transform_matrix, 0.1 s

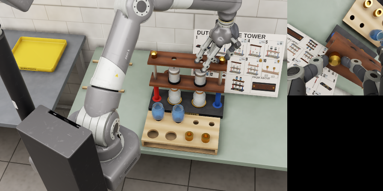R 694 -134 325, 0 0 -100, -81 58 0, 25, tips 0 -26 176, 30 98 175, 0 22 178, -30 99 175. Base. Camera -469 -606 1451, 53 42 -74, 55 -83 -7
matrix: -0.580 -0.814 0.001 0.694 -0.814 0.580 0.005 -0.134 -0.005 0.002 -1.000 0.325; gripper: 0.025; thumb: 0.000 -0.026 0.176; index: 0.030 0.098 0.175; middle: 0.000 0.022 0.178; ring: -0.030 0.099 0.175
base: 0.000 0.000 0.000

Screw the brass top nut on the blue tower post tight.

matrix: -0.393 -0.919 -0.001 0.694 -0.919 0.393 0.000 -0.135 0.000 0.001 -1.000 0.325; gripper: 0.030; thumb: 0.000 -0.029 0.176; index: 0.030 0.098 0.176; middle: 0.000 0.026 0.178; ring: -0.030 0.098 0.175
